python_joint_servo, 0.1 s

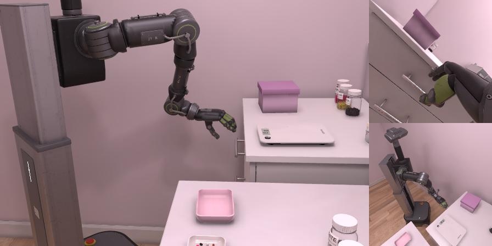R joints 103 26 18 110 30 82 -18, 476 -259 102, 34 -33 -88, 62 -62 47, 53, tips 16 16 114, 25 84 113, 6 85 114, -11 85 111, -28 83 97. Torso joints 749. Camera -473 -1260 605, 57 75 -32, 79 -61 -3
arm.servo_j([1.805, 0.453, 0.310, 1.916, 0.521, 1.426, -0.316])
arm.gripper.move(0.053)
arm.move_thumb(0.016, 0.016, 0.114)
arm.move_index(0.025, 0.084, 0.113)
arm.move_middle(0.006, 0.085, 0.114)
arm.move_ring(-0.011, 0.085, 0.111)
arm.move_little(-0.028, 0.083, 0.097)
torso.move(0.749)

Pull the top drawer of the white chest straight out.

arm.servo_j([1.800, 0.448, 0.312, 1.907, 0.527, 1.425, -0.325])
arm.gripper.move(0.049)
arm.move_thumb(0.016, 0.019, 0.114)
arm.move_index(0.025, 0.081, 0.113)
arm.move_middle(0.006, 0.082, 0.114)
arm.move_ring(-0.011, 0.083, 0.111)
arm.move_little(-0.028, 0.079, 0.098)
